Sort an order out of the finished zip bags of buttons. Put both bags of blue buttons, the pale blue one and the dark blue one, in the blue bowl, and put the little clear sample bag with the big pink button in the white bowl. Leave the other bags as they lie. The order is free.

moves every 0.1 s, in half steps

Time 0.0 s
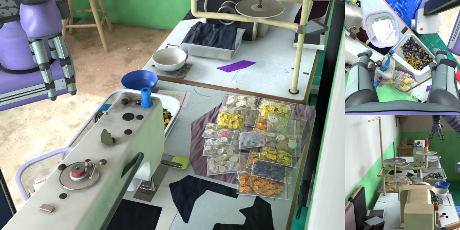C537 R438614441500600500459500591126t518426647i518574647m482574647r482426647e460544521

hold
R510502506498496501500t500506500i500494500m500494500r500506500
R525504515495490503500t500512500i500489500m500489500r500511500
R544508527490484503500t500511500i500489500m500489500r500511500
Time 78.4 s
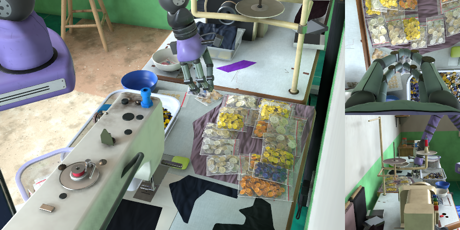C537 R514668505527596489464500407000t518497648i518509649m482508649r482492648e452537516

Re502502499
hold
hold
R500500500
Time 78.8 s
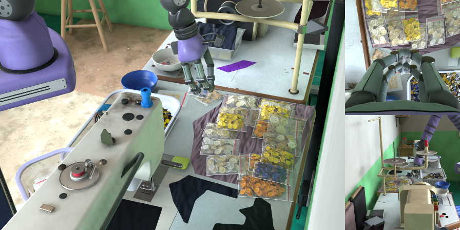C537 R514668505527596489464500407000t518497648i518509649m482509649r482492648e452538516

R498500501
R497500502
R499500505
hold
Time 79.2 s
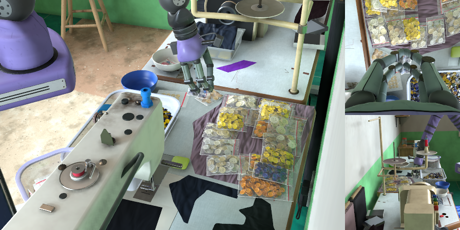C537 R514668505527596489464500407000t518497648i518509649m482509649r482492648e452538516

hold
hold
R501500502m500486494
hold
hold
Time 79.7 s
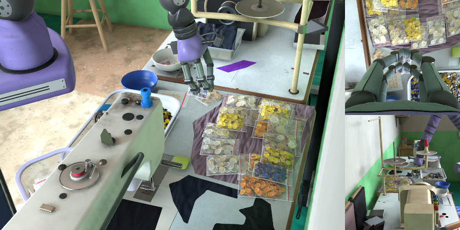C537 R514668506527596489464500407000t518497648i518509649m482509649r482492648e452538516

hold
hold
hold
hold
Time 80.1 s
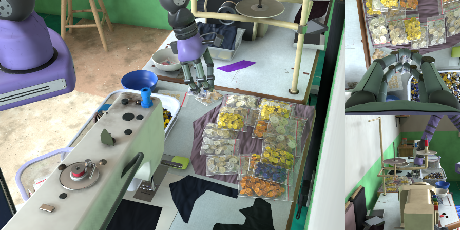C537 R514668506527596489464500407000t518497648i518509649m482509649r482492648e453538516

hold
hold
hold
hold
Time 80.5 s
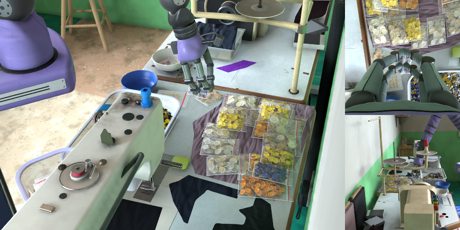C537 R514668506527596489464500407000t518497648i518509649m482509649r482492648e453538516

hold
hold
R496498498
R498498497
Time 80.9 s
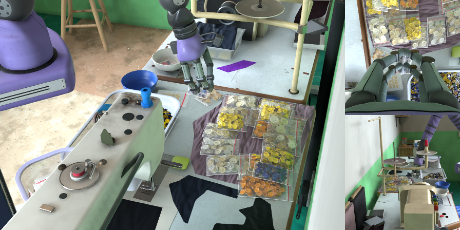C537 R513668506527596489465500406000t518497648i518509649m482509649r482492648e452537516

R502500499500500500500
R502500499
hold
R490500506
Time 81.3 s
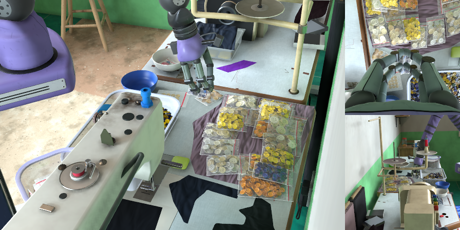C537 R514668505527596489464500407000t518497648i518509649m482509649r482492648e452538516

R472500519499502503500
R451500534497506507500
R430502551496508509500
R419502560497506511500
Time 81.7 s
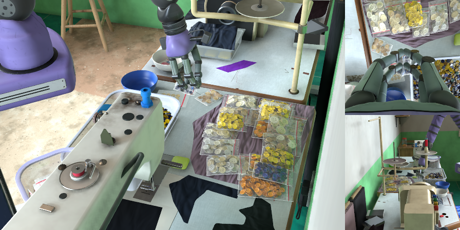C537 R503668513523597487461497408000t518497648i518509649m482510650r482493647e449535525

R416500559498506513500
R416498559499506514500
R418496561501504513500
R419500560501502513500
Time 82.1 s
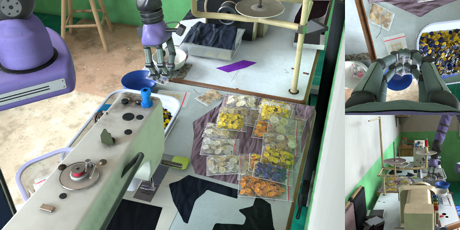C537 R485668526513598486458493410000t518497648i518509649m482510650r482494647e442531536

R423510558502502515500e485494518
R442526546503502512500e508510521
R468546524e530526535
R488550507502500503500e541536534
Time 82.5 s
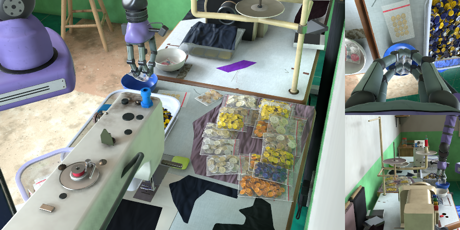C537 R472674536505599487457490410000t518497648i518509649m482510650r482494647e443533543

R498542501e535530523
R500528500e525522515
R499518503e516514511
R501510502t500505497i500491495m500488494r500508496e509508507
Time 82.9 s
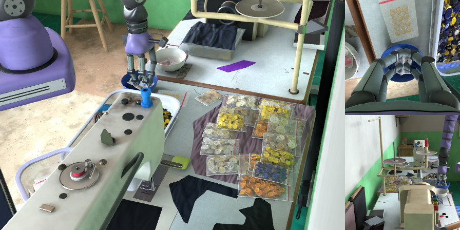C537 R472681536504599488458490410000t518497648i518509649m482510649r482493648e449538547

Rt500494498i500500497m500498496r500498498e503504501
Rt500484499i500511498m500510497r500488499
Rt500481500i500515499m500514498r500484500
Rm500515500r500485500
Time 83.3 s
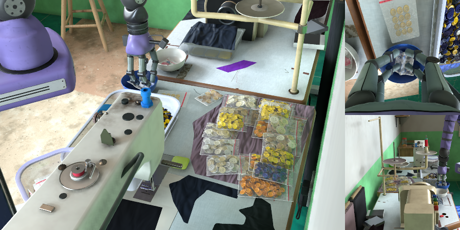C537 R472682537504599488458491410017t518483647i518516646m482516646r482484646e449539547

Rm500508500r500492500
Rm500503500r500497500
hold
R496498498
